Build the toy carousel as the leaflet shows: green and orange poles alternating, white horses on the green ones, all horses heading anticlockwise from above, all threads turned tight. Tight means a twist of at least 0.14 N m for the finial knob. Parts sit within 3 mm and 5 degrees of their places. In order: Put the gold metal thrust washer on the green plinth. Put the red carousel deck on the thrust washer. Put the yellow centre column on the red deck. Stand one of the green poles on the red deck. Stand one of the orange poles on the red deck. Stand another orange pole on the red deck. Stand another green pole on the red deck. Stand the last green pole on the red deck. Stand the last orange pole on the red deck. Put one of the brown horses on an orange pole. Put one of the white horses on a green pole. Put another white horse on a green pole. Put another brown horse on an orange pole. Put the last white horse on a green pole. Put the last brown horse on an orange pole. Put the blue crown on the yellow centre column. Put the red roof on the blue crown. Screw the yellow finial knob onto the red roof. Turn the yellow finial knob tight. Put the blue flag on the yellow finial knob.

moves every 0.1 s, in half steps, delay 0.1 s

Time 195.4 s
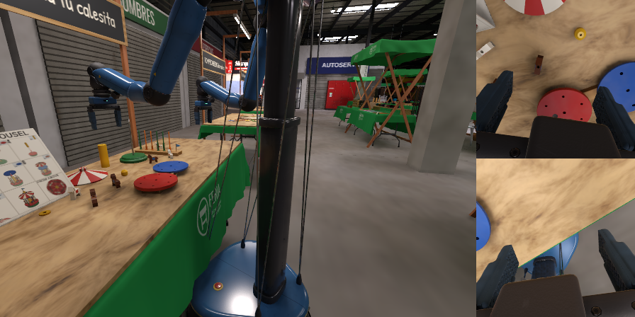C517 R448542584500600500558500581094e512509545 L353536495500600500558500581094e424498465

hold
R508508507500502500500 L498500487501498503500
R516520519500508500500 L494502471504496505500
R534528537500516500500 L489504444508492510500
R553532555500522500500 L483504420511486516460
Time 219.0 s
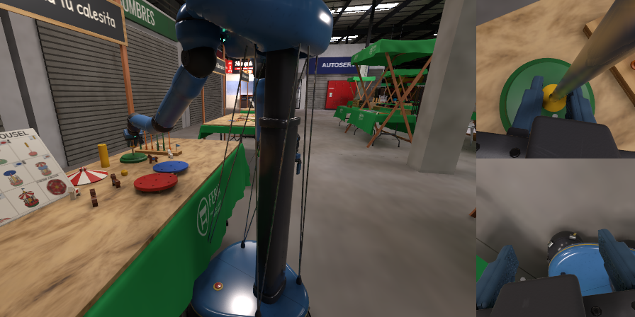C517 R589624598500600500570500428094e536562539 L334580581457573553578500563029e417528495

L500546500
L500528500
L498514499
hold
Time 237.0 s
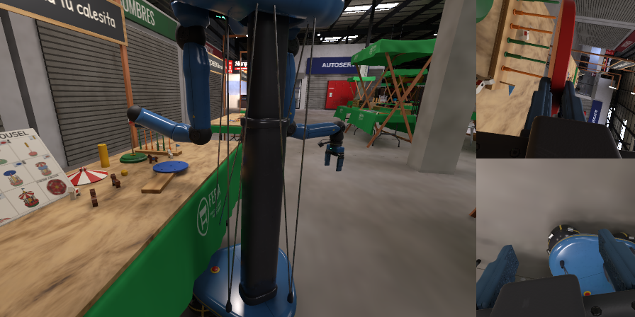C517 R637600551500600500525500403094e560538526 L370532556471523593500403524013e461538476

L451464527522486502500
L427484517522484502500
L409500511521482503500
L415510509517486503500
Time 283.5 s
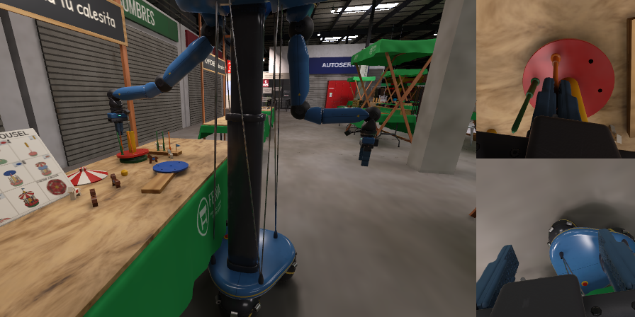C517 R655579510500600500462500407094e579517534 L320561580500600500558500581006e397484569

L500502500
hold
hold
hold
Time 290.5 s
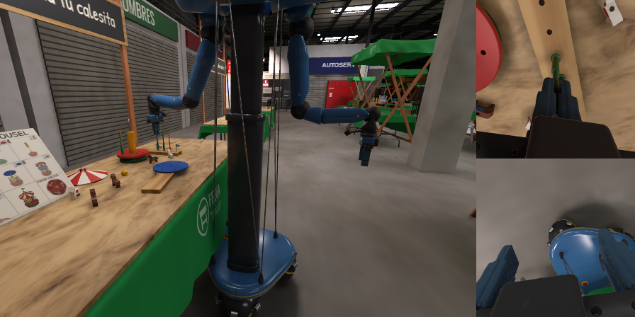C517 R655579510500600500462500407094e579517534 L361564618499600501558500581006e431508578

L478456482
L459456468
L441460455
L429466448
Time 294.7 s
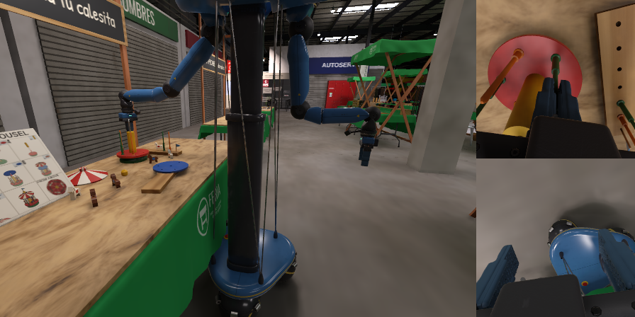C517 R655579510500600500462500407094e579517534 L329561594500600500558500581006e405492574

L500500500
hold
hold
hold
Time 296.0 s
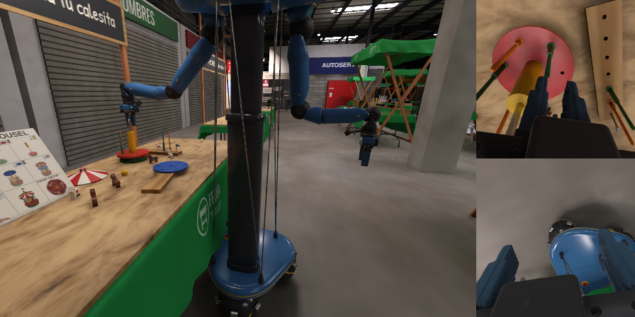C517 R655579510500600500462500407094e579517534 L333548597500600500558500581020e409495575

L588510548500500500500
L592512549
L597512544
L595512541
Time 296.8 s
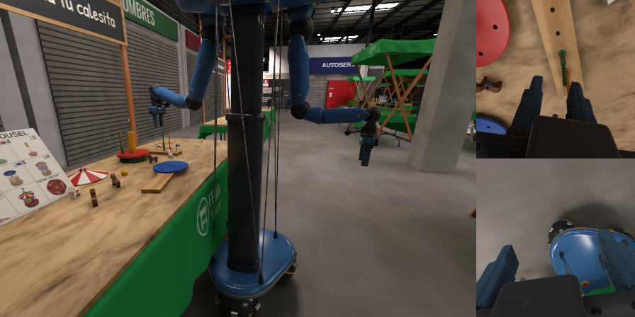C517 R655579510500600500462500407094e579517534 L370553615500600500558500581030e438511575

L508516502
hold
hold
L500514500
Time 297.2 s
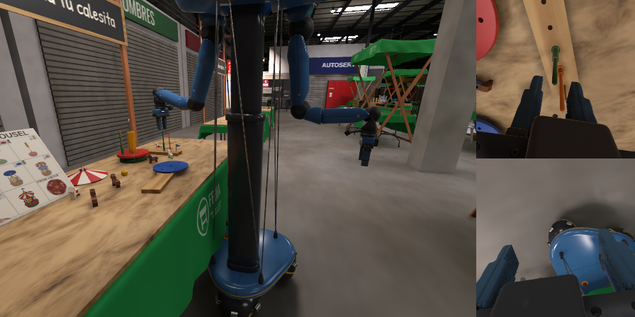C517 R655579510500600500462500407094e579517534 L372556616500600500558500581030e439511575

L501526498502500501500
L501532498
L498532499
L500528500
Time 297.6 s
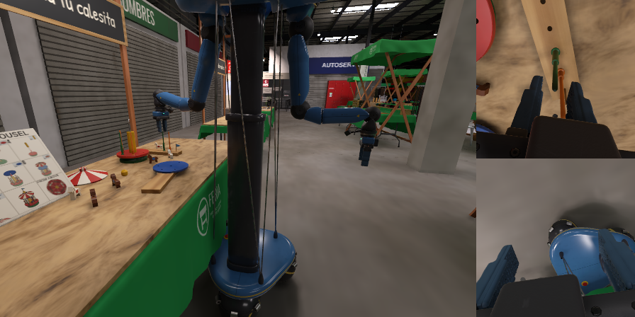C517 R655579510500600500462500407094e579517534 L372562616500600500558500581030e440512574

L500524500
L500520500
L500516500
hold
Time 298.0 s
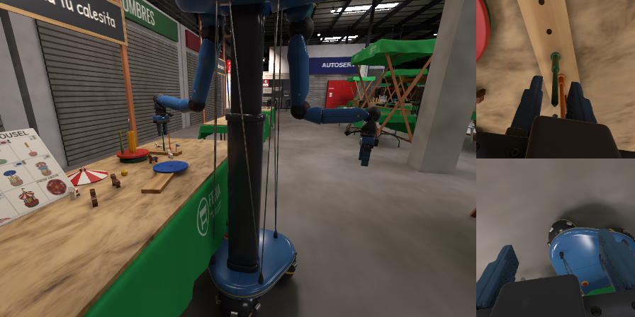C517 R655579510500600500462500407094e579517534 L372567616500600500558500581030e441512574

L500502500
L500500500500500500470
hold
hold
hold
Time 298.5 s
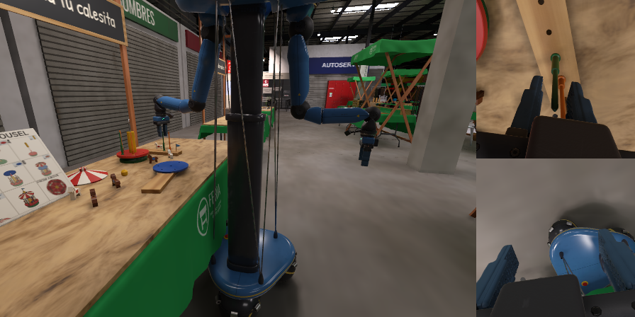C517 R655579510500600500462500407094e579517534 L372568616500600500558500581029e441512574

hold
hold
L500496500
L500484500
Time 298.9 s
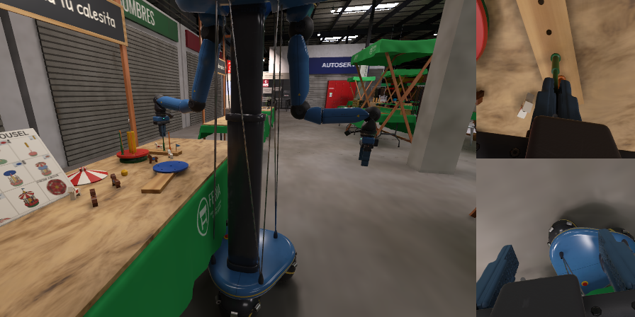C517 R655579510500600500462500407094e579517534 L372568616500600500558500581006e441512574

L499470497
L497460493
L492454486
L479456464
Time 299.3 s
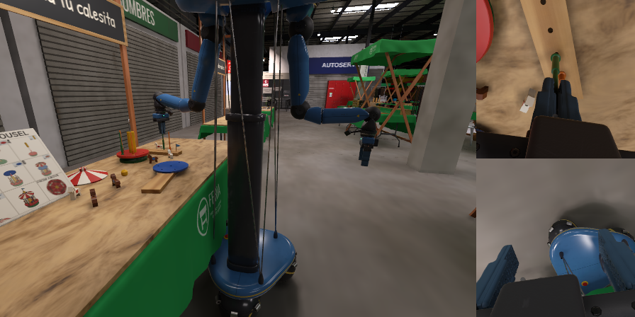C517 R655579510500600500462500407094e579517534 L372561615500600501558500581006e440512574

L467460443
L460466427
L456472415
L453478411
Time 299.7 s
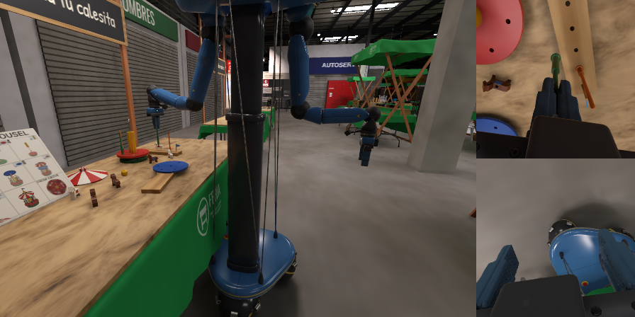C517 R655579510500600500462500407094e579517534 L366553604500600501558499581006e437511572

L453482416
L457490425
L465498437
L476510458
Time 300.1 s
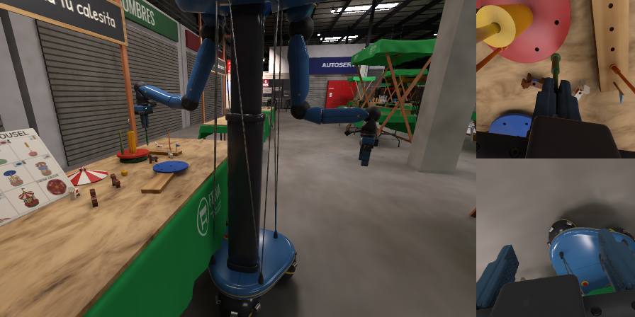C517 R655579510500600500462500407094e579517534 L355550583500600501558499581006e430509566

L487516476
L495512490
hold
hold
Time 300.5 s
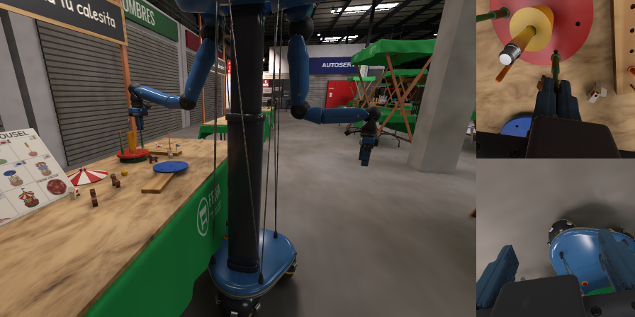C517 R655579510500600500462500407094e579517534 L352552578500600500558500581006e430509565

hold
hold
L502510501
L503520499
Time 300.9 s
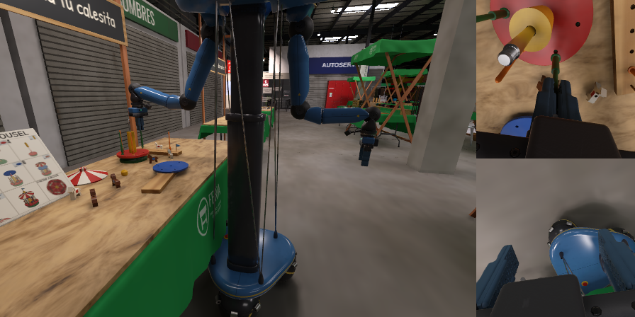C517 R655579510500600500462500407094e579517534 L353553579500600500558500581006e430509565

L503522499
L500518500
L500516500
L500514500
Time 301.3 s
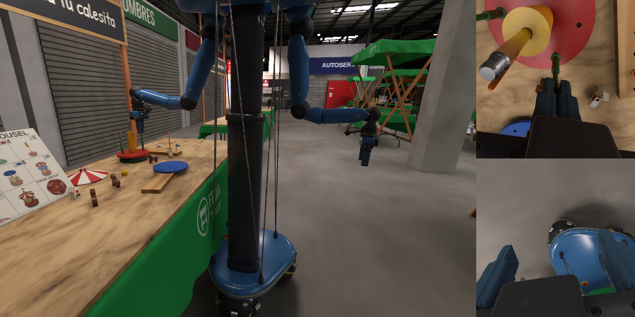C517 R655579510500600500462500407094e579517534 L353557579500600500558500581006e431510565

L500512500
L500512500
L500514500
L500514500
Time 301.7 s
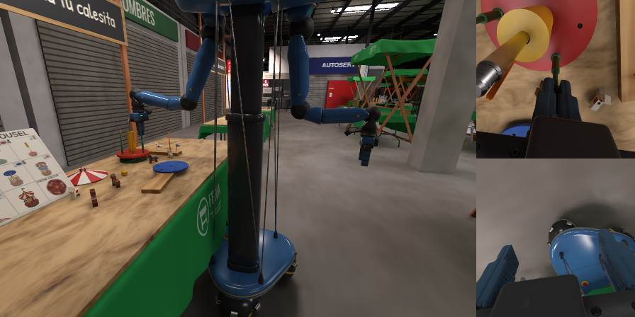C517 R655579510500600500462500407094e579517534 L353560579500600500558500581006e431510565

L500508500
hold
hold
hold
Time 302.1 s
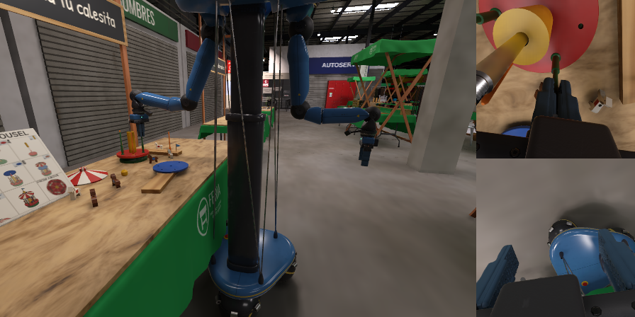C517 R655579510500600500462500407094e579517534 L353561579500600500558500581006e431510565

hold
hold
hold
hold
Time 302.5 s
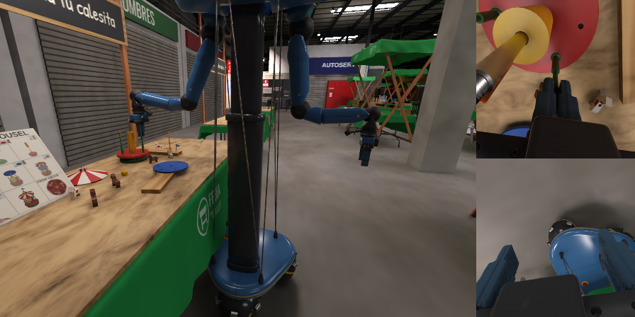C517 R655579510500600500462500407094e579517534 L353561579500600500558500581006e431510565

hold
hold
hold
L500500500500498500514
hold
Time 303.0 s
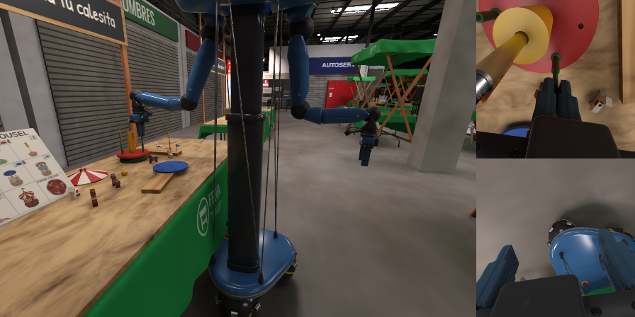C517 R655579510500600500462500407094e579517534 L353561579500600500558500581006e431510565

hold
hold
hold
L500488500
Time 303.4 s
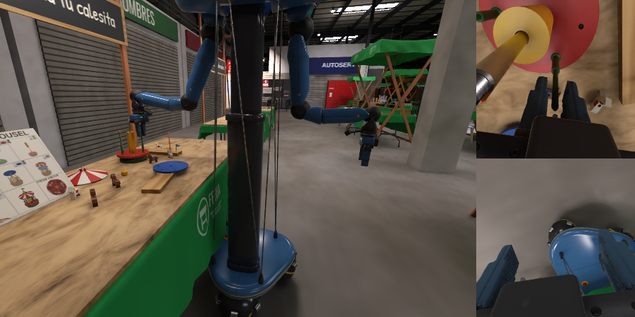C517 R655579510500600500462500407094e579517534 L353562579500600500558500582020e431510565

L500472500
L500458500
L500450500
L505456508
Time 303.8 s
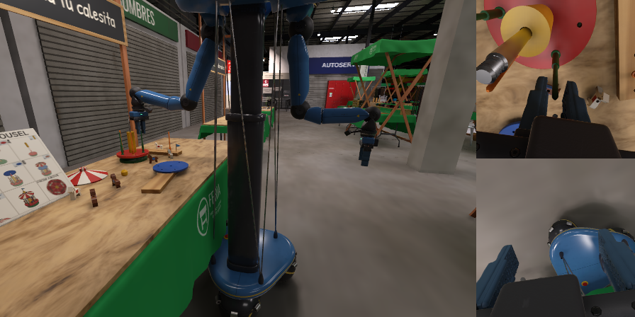C517 R655579510500600500462500407094e579517534 L353555579500600500558500582020e430509565

L515468518
L532482536
L548492557498500499510
L558500570
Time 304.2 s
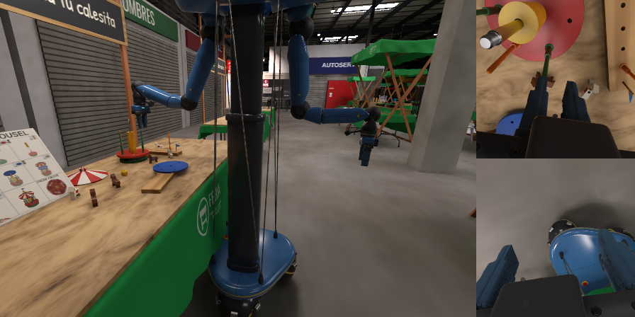C517 R655579510500600500462500407094e579517534 L358548585500600500558500582020e434511567

L565508574
L567512575
L567512575
L564514569
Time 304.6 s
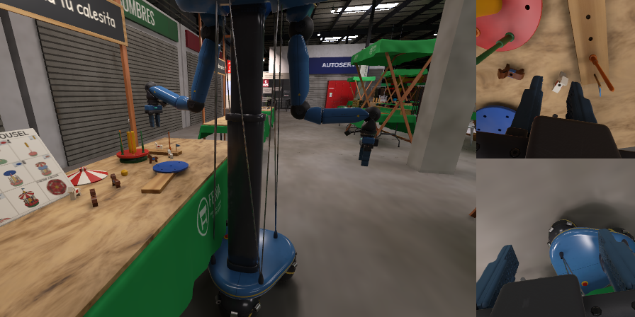C517 R655579510500600500462500407094e579517534 L372550601500600499558501582030e443513570

L555518559
L540524543
L523528523
L510520511
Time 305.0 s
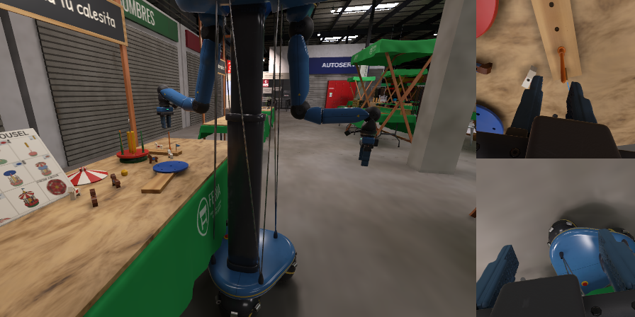C517 R655579510500600500462500407094e579517534 L382555613500600499558501582030e448514571

hold
hold
L499502497
L501514498
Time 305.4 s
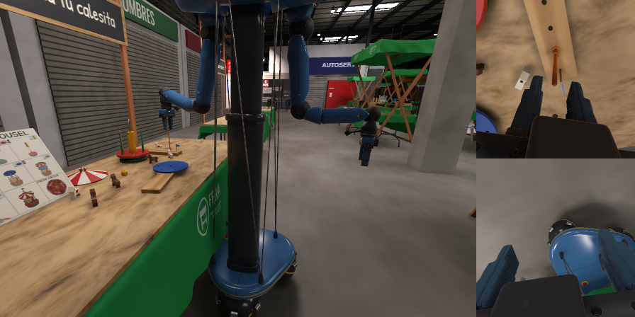C517 R655579510500600500462500407094e579517534 L383557614500600500558500582030e448514571

L501524498502502501500
L500530500
L501530498
L501528498
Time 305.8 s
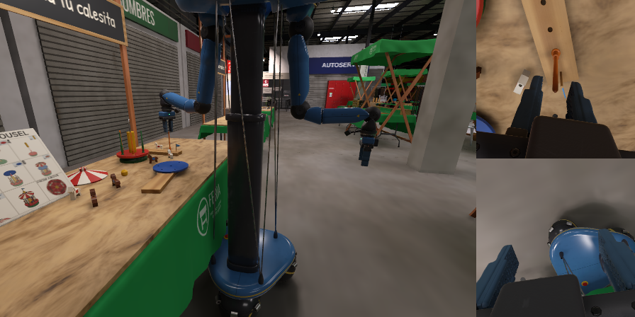C517 R655579510500600500462500407094e579517534 L383562614500600500558500581030e449515570

L500524500
L500520500
L500516500
hold
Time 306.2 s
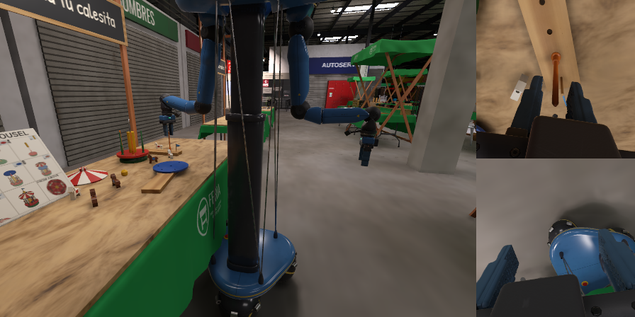C517 R655579510500600500462500407094e579517534 L383567613500600500558500581030e450515569

L500502500
L500500500500500500470
hold
hold
hold
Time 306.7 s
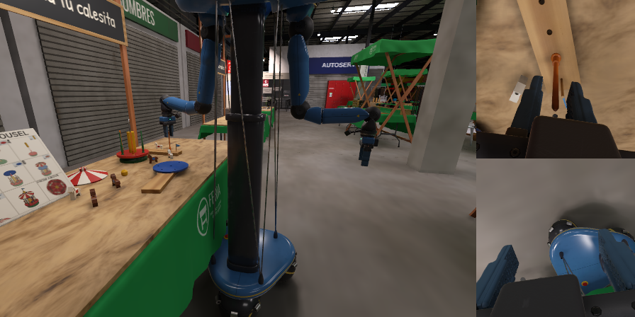C517 R655579510500600500462500407094e579517534 L383568613500600500558500581022e450515569

hold
hold
L500496500
L500484500
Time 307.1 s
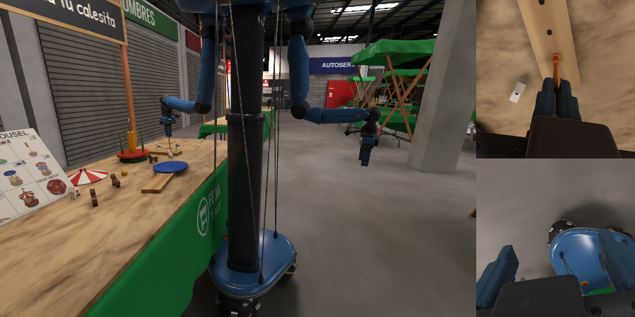C517 R655579510500600500462500407094e579517534 L383568613500600500558500581006e450515569

L498470499
L493460496
L482456491
L459458482
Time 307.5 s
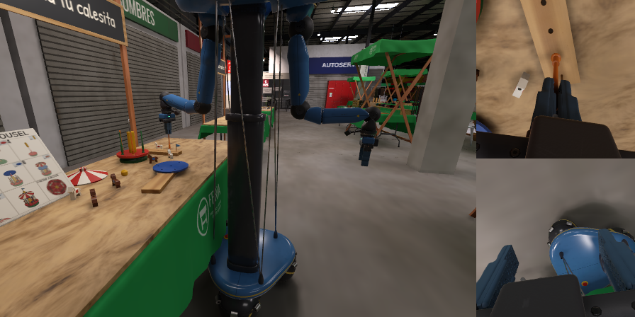C517 R655579510500600500462500407094e579517534 L382561613500600500558500581006e448514570

L436460471
L421466461
L412472456
L410476455
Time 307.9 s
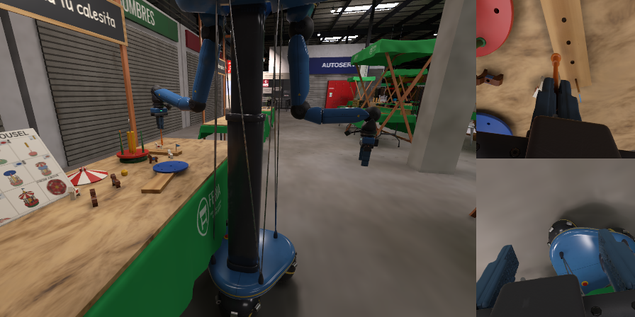C517 R655579510500600500462500407094e579517534 L368553606500600501558499581006e436511572

L413478455
L423488458
L436498466
L457510479
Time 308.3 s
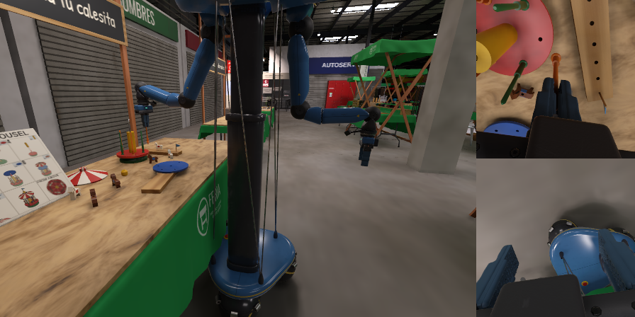C517 R655579510500600500462500407094e579517534 L349550596501600500558499581006e423505572

L477516488
L491512495
hold
hold
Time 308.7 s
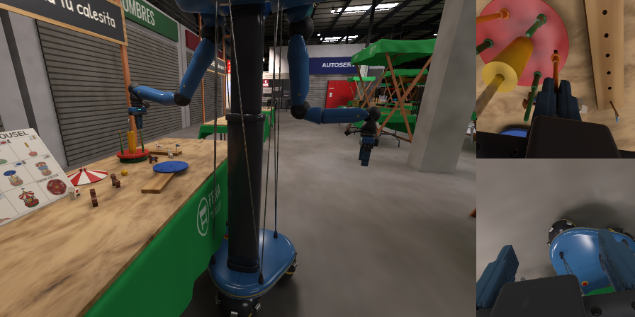C517 R655579510500600500462500407094e579517534 L345552593500600500558500581006e421504572

L500500500
L500502500
L500510500
L503520499
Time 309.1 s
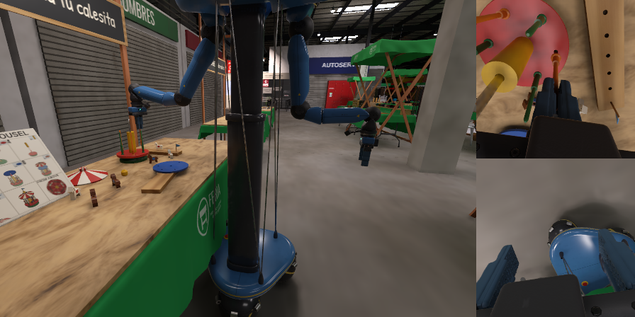C517 R655579510500600500462500407094e579517534 L345553593500600500558500581006e421504572

L503520499
L500518500
L500514500
L501512498
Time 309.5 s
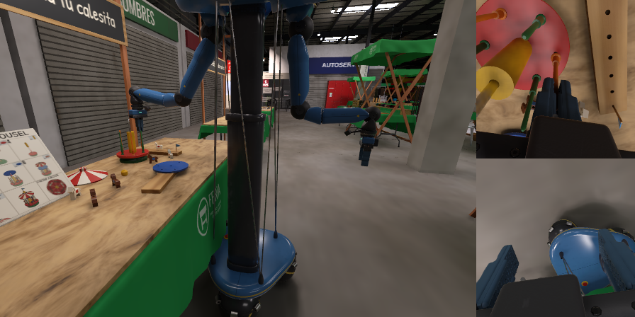C517 R655579510500600500462500407094e579517534 L345557593500600500558500581006e422504571

L498512499
L500514500
L500514500
L500512500
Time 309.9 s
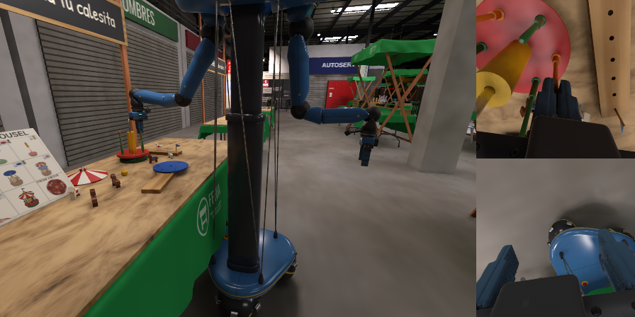C517 R655579510500600500462500407094e579517534 L345560593500600500558500581006e422505571

L500506500
hold
hold
hold
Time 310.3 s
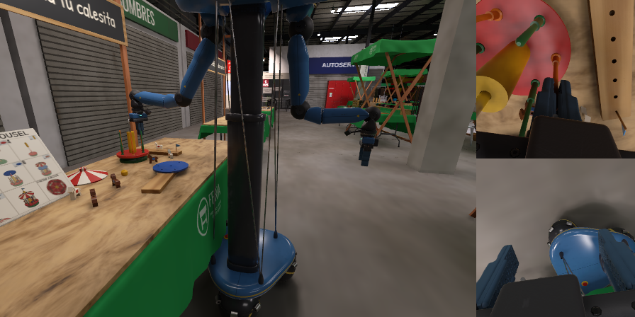C517 R655579510500600500462500407094e579517534 L345561593500600500558500581006e422505571

L500500500498500499514
hold
hold
hold
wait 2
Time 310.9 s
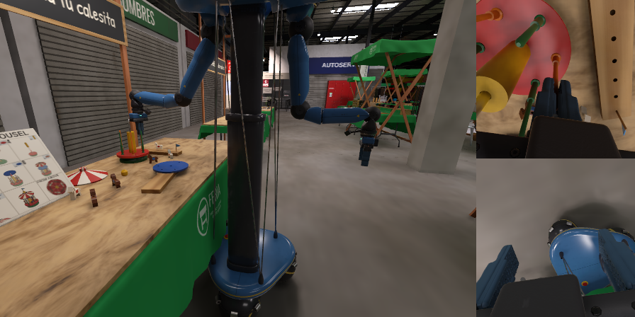C517 R655579510500600500462500407094e579517534 L345561593500600500558500581006e422504571

hold
hold
L500488500
L500468500
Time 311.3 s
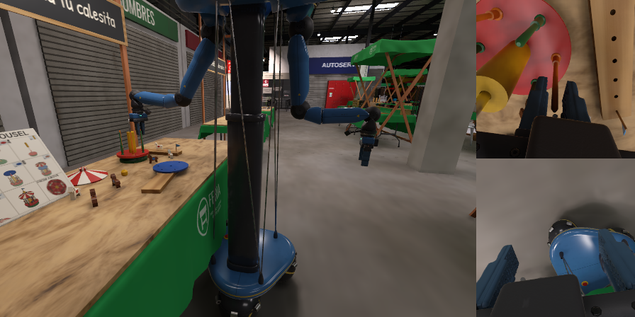C517 R655579510500600500462500407094e579517534 L345561593500600499558500581020e422504571

L500450500
L504438500
L515444502500488500510
L532464505500470500500
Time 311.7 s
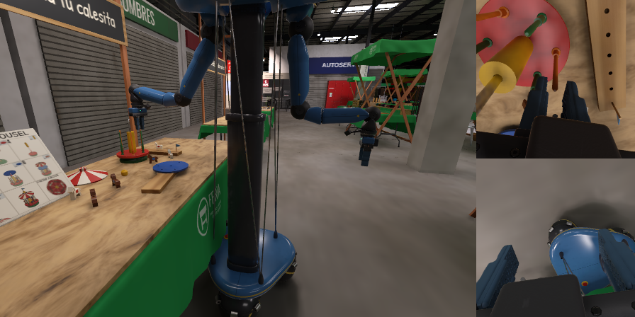C517 R655579510500600500462500407094e579517534 L346550593500600500557500582020e422505572

L545486506500454500500
L550500507500444500500
L547518491500436500500
L542540465501428498500
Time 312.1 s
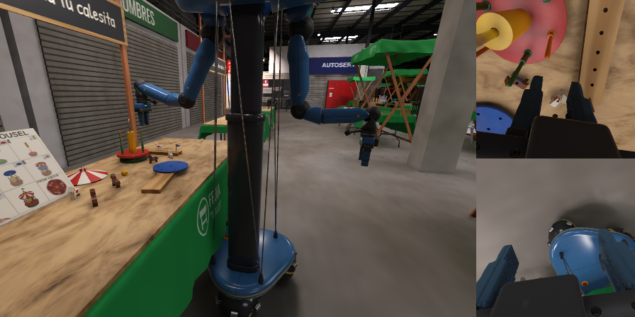C517 R655579510500600500462500407094e579517534 L355547595499600500524500597030e431509570

L536556440501422498500
L530566427500420500500
L527572420500424500500
L525574419500430500500
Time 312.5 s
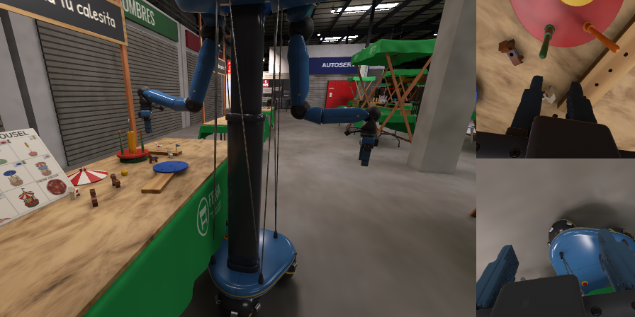C517 R655579510500600500462500407094e579517534 L363560581500600500465500594030e442514563

L522574425500442500500
L519572434499456502500
L512560449497472501500
L508546467
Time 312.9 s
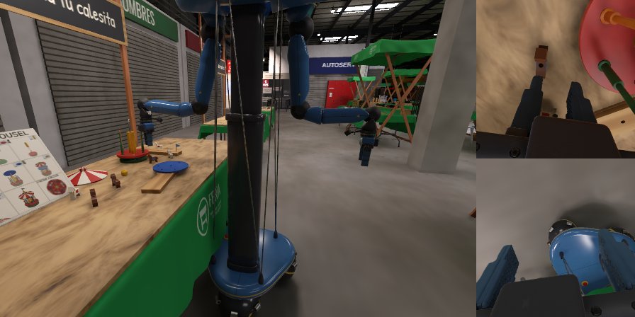C517 R655579510500600500462500407094e579517534 L368577565500600500431500572030e448515560

L503530483500498500500
L501512494
hold
hold
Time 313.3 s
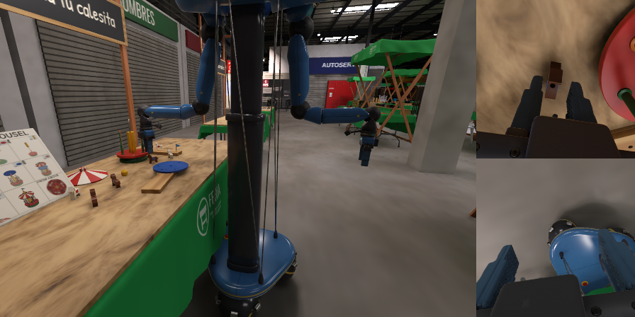C517 R655579510500600500462500407094e579517534 L369582562500600500429500570030e448515559

hold
L501516498500502500500
L501530498499504502500
L500530500
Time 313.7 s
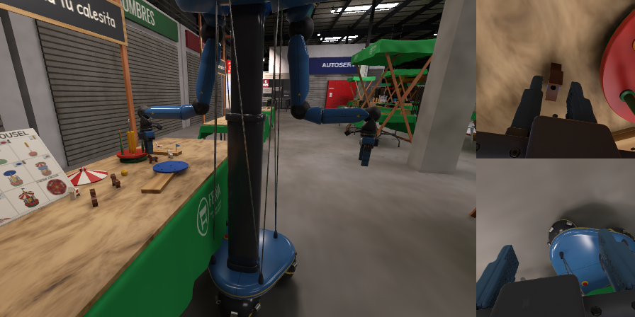C517 R655579510500600500462500407094e579517534 L369585562500600500430500572030e448515559

L500526500
L500514500
hold
hold
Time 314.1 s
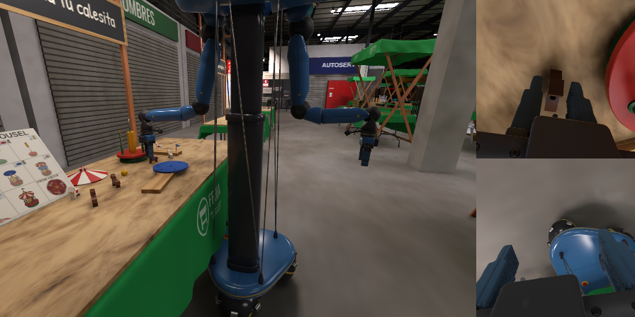C517 R655579510500600500462500407094e579517534 L369589562499600499430500572030e448515559

L501500498500500500470
hold
L500500500
hold
hold
